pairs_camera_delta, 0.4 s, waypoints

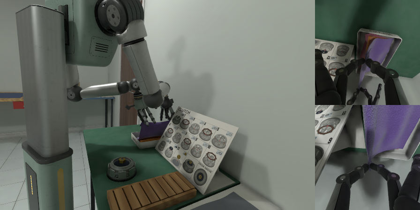R 95 97 1084, 32 95 3, -45 13 88, 0, tips 0 -5 142, 23 102 129, 0 13 146, -23 102 129. L -87 101 999, 16 95 26, -53 -14 84, 0, tips 0 4 142, 23 -102 129, 0 -13 146, -23 -102 130. Base. Camera 458, 7 -98 -19

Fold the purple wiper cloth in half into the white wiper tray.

R: position x=+2 y=+17 z=-5 rotation rx=-0.6 ry=+0.4 rz=+0.2 thumb thumb_x=+0 thumb_y=+4 thumb_z=-2 index index_x=+0 index_y=+1 index_z=+0 middle middle_x=+0 middle_y=-5 middle_z=-1 ring ring_x=+0 ring_y=-1 ring_z=+0 | L: position x=+3 y=+16 z=-4 rotation rx=+0.0 ry=+0.1 rz=-0.1 thumb thumb_x=+0 thumb_y=-2 thumb_z=-1 index index_x=+0 index_y=+0 index_z=+1 middle middle_x=+0 middle_y=+5 middle_z=-1 ring ring_x=+0 ring_y=-1 ring_z=-1 | base forward=+0 left=+0 turn_left=+0.0
